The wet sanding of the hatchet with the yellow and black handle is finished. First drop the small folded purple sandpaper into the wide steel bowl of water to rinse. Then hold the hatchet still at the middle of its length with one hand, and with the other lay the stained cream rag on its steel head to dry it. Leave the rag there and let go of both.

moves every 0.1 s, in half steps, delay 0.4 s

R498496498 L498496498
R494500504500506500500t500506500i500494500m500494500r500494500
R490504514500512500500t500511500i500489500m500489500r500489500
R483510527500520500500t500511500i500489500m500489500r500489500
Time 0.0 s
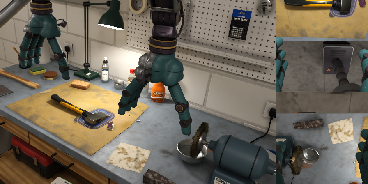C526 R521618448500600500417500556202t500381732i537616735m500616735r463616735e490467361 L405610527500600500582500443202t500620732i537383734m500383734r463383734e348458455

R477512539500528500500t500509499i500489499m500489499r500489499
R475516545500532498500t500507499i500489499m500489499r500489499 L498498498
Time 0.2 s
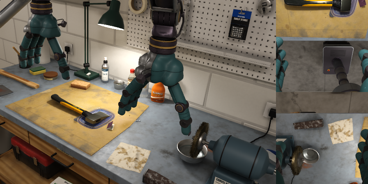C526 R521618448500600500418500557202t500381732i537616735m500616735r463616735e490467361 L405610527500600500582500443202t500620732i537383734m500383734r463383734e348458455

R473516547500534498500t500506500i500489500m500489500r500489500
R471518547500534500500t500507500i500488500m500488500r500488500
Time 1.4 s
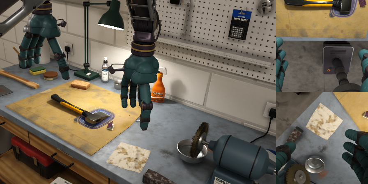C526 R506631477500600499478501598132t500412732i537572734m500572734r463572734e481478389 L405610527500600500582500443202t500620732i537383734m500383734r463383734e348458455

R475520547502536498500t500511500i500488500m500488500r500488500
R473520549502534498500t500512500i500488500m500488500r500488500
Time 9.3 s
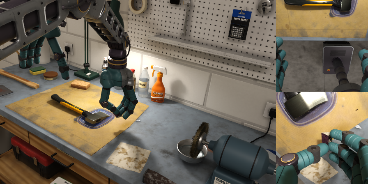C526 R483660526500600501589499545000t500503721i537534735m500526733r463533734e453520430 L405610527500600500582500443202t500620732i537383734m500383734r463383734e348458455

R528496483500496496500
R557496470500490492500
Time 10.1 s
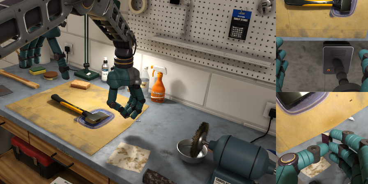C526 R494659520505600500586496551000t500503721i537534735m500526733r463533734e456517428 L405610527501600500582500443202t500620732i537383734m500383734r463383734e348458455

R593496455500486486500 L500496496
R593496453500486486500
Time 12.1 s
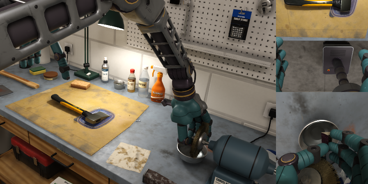C526 R568666478530595506562476575000t500503721i537534735m500526733r463533735e485511408 L405610527500600500582500443202t500620732i537383734m500383734r463383734e348458455

hold
R496496500
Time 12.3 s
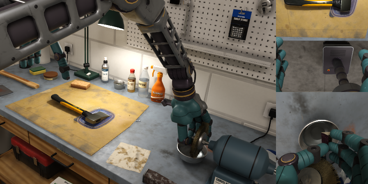C526 R568665478530595506562476575000t500503721i537534735m500526733r463533735e485511408 L405610527500600500582500443202t500620732i537383734m500383734r463383734e348458455

hold
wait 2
Rt500458512i500495500m500503502r500495500
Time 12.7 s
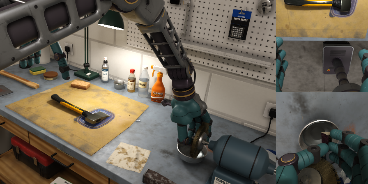C526 R568666478531595505562476575000t500503721i537534735m500526733r463533735e484511408 L405610527500600500582500443202t500620732i537383734m500383734r463383734e348458455

Rt500450512i500501500m500509502r500501500
Rt500441511m500512502r500502500
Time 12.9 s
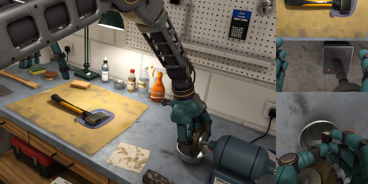C526 R567666479531595505562476575000t500503721i537534735m500526733r463533735e484511408 L405610527500600500582500443202t500620732i537383734m500383734r463383734e348457455

Rt500477503m500508500
Rt500499500
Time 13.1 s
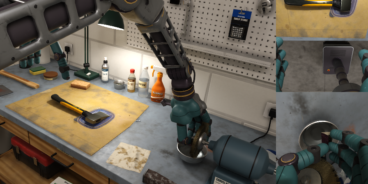C526 R567666479531595505561476575000t500503721i537534735m500526733r463533735e484511408 L405610527500600500582500443202t500620732i537383734m500383734r463383734e348457455

Rt500510499
Rm500499500
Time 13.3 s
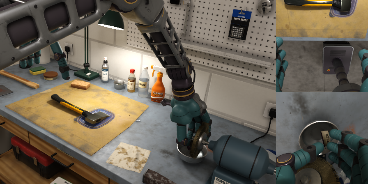C526 R567666479531595505562476575007t500491726i537532735m500526734r463532735e484511408 L405610527500600500582500443202t500620732i537383734m500383734r463383734e348457455

Rt500505499
hold
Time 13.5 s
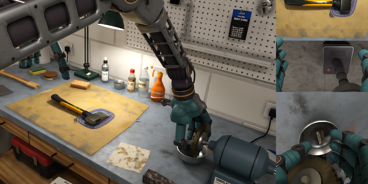C526 R567666479531595505562476575055t500452733i537534735m500535735r463534735e484511408 L405610527500600500582500443202t500620732i537383734m500383734r463383734e348457455

hold
R490482508t500495500i500506500m500506500r500506500 L504504506500492500500t500494500i500506500m500506500r500506500
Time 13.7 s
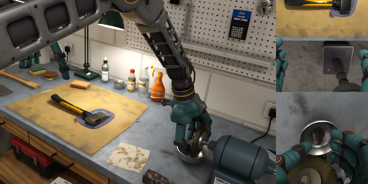C526 R567666479531595505562476575051t500456733i537534735m500535734r463535735e484511408 L405610527500600500582500443202t500620732i537383734m500383734r463383734e348457455

R481468519t500489500i500512500m500512500r500512500 L508514514500484500500t500489500i500511500m500511500r500511500
R471458527t500484500i500517500m500517500r500516500 L513524520500478500500t500488500i500512500m500512500r500512500
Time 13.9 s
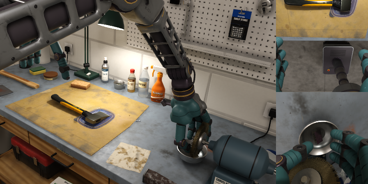C526 R567666479531595505561476575046t500461732i537534735m500535734r463535735e484511408 L405610527500600500582500443202t500620732i537383734m500383734r463383734e348458455

R463458527t500482500i500518500m500517500r500517500 L515530526502472500500t500490500i500511500m500511500r500511500
R453460523498498502500m500512500 L519532529502468500500t500493500i500511500m500511500r500511500
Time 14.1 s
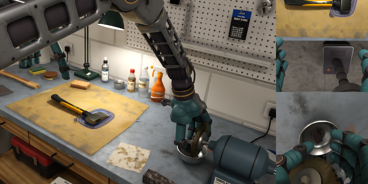C526 R567666479531595505562476575044t500462732i537534735m500535734r463535735e484511408 L405610527500600500582500443202t500620732i537383734m500383734r463383734e348458455

R446466514 L521534529502466500500t500494500i500511500m500511500r500511500
R442478504496494506500 L521534529502466500500t500494500i500511500m500511500r500511500
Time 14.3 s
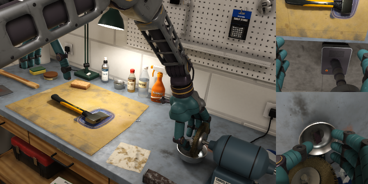C526 R566663480531595506561476575048t500460732i537537735m500537735r463537735e483509408 L406611528500600500584500446201t500616732i537387735m500387735r463387735e350459456

R438488496496490508500 L523534529504466498500t500493500i500511500m500511500r500511500
R442496488496490510500 L523536531504466498500t500492500i500511500m500511500r500511500
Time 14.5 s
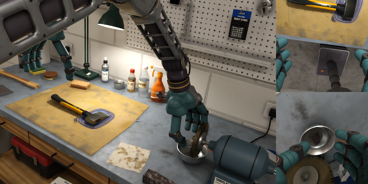C526 R562658484531595506561475575073t500449732i537550735m500550735r463550735e480506409 L408615532500600500591500458182t500607732i537397735m500397735r463397735e354462458

R439504482496490512500 L521536529504466500500t500492499i500511500m500511500r500511500
R441508478494490512500 L521536529504466500500t500491499i500511500m500511500r500511500
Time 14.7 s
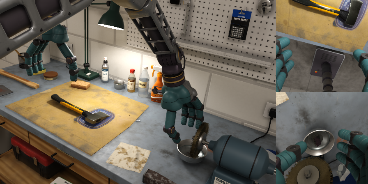C526 R556655486530595506561476576085t500442732i537556735m500556735r463556735e477502410 L410619535500600499595500470172t500604732i537403735m500403735r463403735e358466461

R441508478494490510500 L521536529504466498500t500491499i500512500m500512500r500512500
R439508478496490512500 L519538529504466498500t500490500i500512500m500512500r500512500
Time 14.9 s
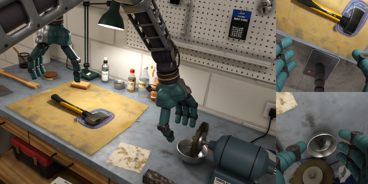C526 R549654486528596506559478578087t500441732i537557735m500556735r463556735e475499409 L413624539500600499599500484162t500600733i537410735m500410735r463410735e363471463

R439508478496490512500 L517540530504466500500t500490500i500512500m500512500r500512500
R443508478494490512500 L519540525504466500500t500489500i500512500m500512500r500512500
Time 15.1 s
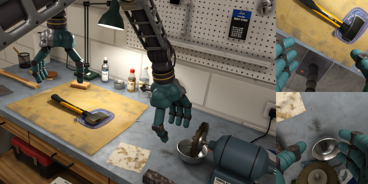C526 R542654484524597506556481581087t500441732i537557735m500556735r463556735e475496408 L415628542500600499600500497150t500595733i537417735m500417735r463417735e367476465

R441510478494490512500 L519540525504466500500t500489500i500512500m500512500r500512500
R443510478496490510500 L517542526504466500500t500489500i500512500m500512500r500512500
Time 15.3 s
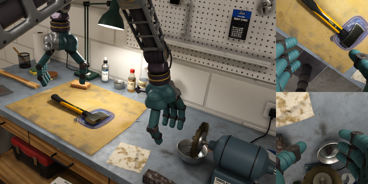C526 R536656482521598505553484583087t500441732i537557735m500556735r463556735e475494407 L418632546500600499599500511138t500590732i537423735m500423735r463423735e371481467

R441512478496490510500 L517542524504466498500t500489500i500512500m500512500r500512500
R443516480494490512500 L515542522504466498500t500489500i500505500m500505500r500505500
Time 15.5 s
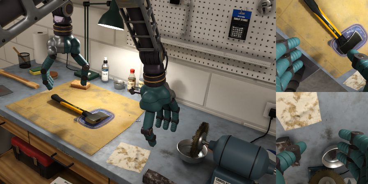C526 R531657480518598505551486585087t500441732i537557735m500556735r463556735e475492406 L419636549500600499598500521129t500586732i537429735m500429735r463429735e375486469

R447522480494490512500 L513544522504466498500t500488500i500505500m500505500r500505500
R451530479496490512500 L515546520504466500500t500488500
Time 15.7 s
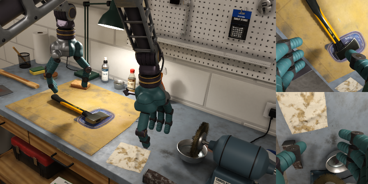C526 R523658478513599504547490587087t500441732i537557735m500556735r463556735e475491405 L422642552499600499593501537113t500579732i537438735m500438735r463438735e379492471

R455536481496490510500 L513546518504466500500t500488500
R460538485498492508500 L510542516504470500500t500499500e512560514
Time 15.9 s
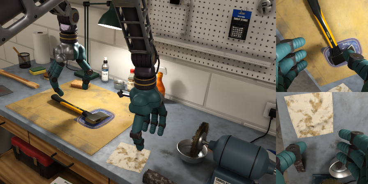C526 R518659476511599504545492589087t500441732i537557735m500556735r463556735e475490404 L424646555499600498589501546103t500574732i537443735m500443735r463443735e382498473

R468536487498496506500 L506538514504474498500t500496499i500504499m500504499r500504499
R476532489 L504530510504482498500t500496500i500501500m500501500r500501500
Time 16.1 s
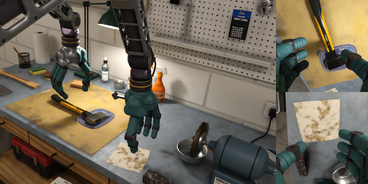C526 R512662474507600502542495591087t500441732i537557735m500556735r463556735e476491404 L425651557500600499582501558093t500568732i537447735m500447735r463447735e384504474

R482524493 L506524506502492498500t500496500i500501500m500501500r500501500
R488518494 L504516504502498500500t500492499i500503500m500503500r500503500
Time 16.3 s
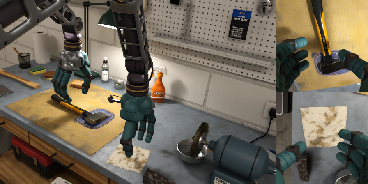C526 R505667472502600501537498593087t500441732i537557735m500556735r463556735e477493404 L427658560499600499571501571083t500560732i537449735m500449735r463449735e387510475

R492512496 L500510502t500497500i500499500m500499500r500499500
R496504496 L500502500
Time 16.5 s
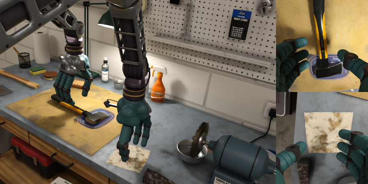C526 R502671471501600500535500594087t500441732i537557735m500556735r463556735e478496405 L428662562499600499563501578081t500559732i537450735m500450735r463450735e388516476

R498498496 L498498498502500498500
hold
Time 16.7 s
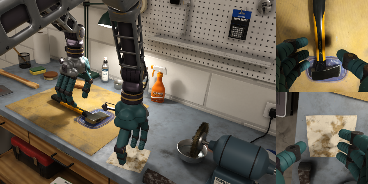C526 R500675470500600500535500594087t500441732i537557735m500556735r463556735e478497406 L429665563500600499560501580077t500556732i537451735m500451735r463451735e388519477

hold
hold
